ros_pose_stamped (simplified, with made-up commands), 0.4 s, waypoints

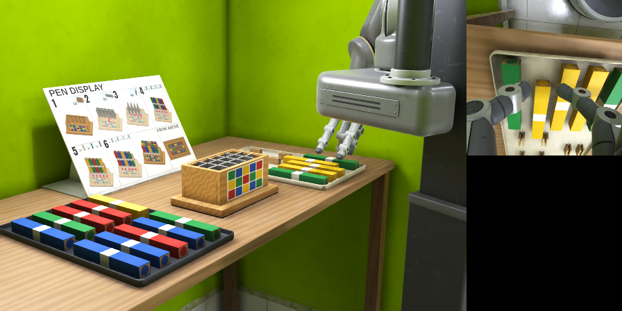R 467 -235 75, 11 9 -99, -41 91 4, 33, tips 0 -30 175, 30 123 159, 0 27 178, -30 123 159. Base. Camera -644 863 433, 82 -53 -24, -54 -84 0
pose: {position: {x: 0.4667, y: -0.2355, z: 0.0752}, orientation: {x: -0.206, y: 0.976, z: 0.035, w: 0.065}}
gripper: {position: 0.0334}
thumb: {thumb_x: 0.0000, thumb_y: -0.0298, thumb_z: 0.1754}
index: {index_x: 0.0303, index_y: 0.1228, index_z: 0.1588}
middle: {middle_x: 0.0000, middle_y: 0.0269, middle_z: 0.1780}
ring: {ring_x: -0.0303, ring_y: 0.1229, ring_z: 0.1587}
base: {forward: 0.0000, left: 0.0000, turn_left: 0.000}

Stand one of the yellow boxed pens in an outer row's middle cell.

pose: {position: {x: 0.4949, y: -0.2234, z: 0.0752}, orientation: {x: -0.221, y: 0.972, z: 0.036, w: 0.065}}
gripper: {position: 0.0337}
thumb: {thumb_x: 0.0000, thumb_y: -0.0296, thumb_z: 0.1755}
index: {index_x: 0.0303, index_y: 0.1256, index_z: 0.1560}
middle: {middle_x: 0.0000, middle_y: 0.0275, middle_z: 0.1781}
ring: {ring_x: -0.0303, ring_y: 0.1252, ring_z: 0.1565}
